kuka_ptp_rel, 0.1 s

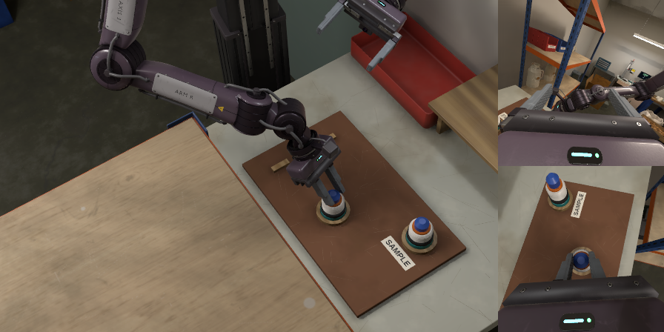R joints 10 29 -54 96 -13 -50 -135, 437 -33 88, 45 25 -86, 47 -88 -1, 29. L joints -37 0 20 136 -76 5 -149, 316 58 379, 48 -88 -7, -82 -47 31, 110. Torso joints 905. Base. Camera 1231 -412 1429, -57 15 -81, 38 92 -10

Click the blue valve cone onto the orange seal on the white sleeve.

R: PTP_REL {A1 -0.07, A2 -0.01, A3 -0.01, A4 -0.05, A5 0.16, A6 0.01, A7 0.10}
R: GRIP(51.8)
